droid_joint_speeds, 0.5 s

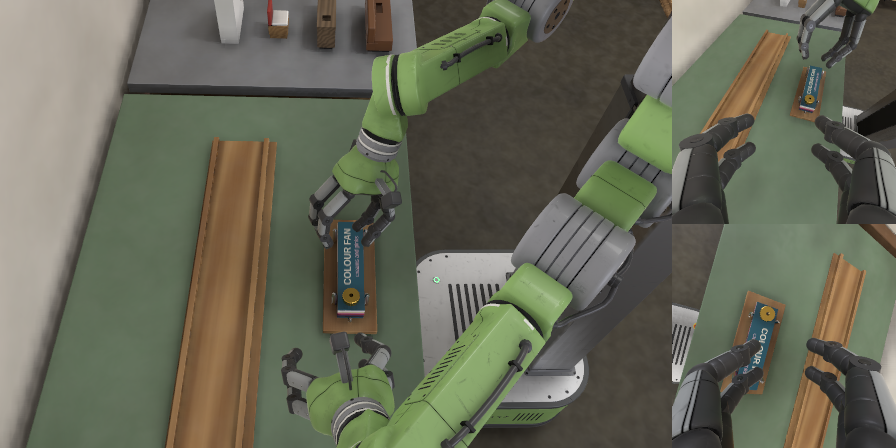R joints -43 -29 96 35 30 -92 52, 435 157 150, 27 32 -91, 90 26 36, 50, tips 18 -33 147, 18 33 147, -18 33 147, -18 -33 147. L joints 47 4 82 9 110 -158 47, 458 383 200, 17 -69 -70, -97 -24 0, 67, tips 18 42 147, 18 -41 147, -18 -42 147, -18 42 146. Torso joints 748. Base. Camera 476 651 931, -3 -55 -84, -100 2 3

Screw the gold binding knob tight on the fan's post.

done
